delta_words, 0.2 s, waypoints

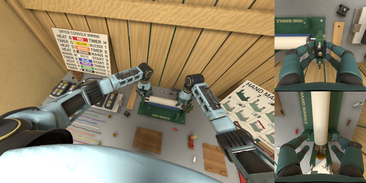R 295 636 340, 0 100 0, 23 0 97, 62, tips 19 -39 131, 19 39 131, -19 39 131, -19 -39 131. L 47 633 403, 1 100 -3, -97 2 25, 26, tips 18 21 131, 19 -22 131, -19 -21 131, -19 21 131. Base. Camera 1617, 0 84 55, 100 0 0

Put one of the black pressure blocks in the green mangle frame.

R right 0 open 1i500501500m500500500r500500500 L left 1 down 25 tipaway 0 close 15t500489497i500520493m500521492r500481493 B500500500
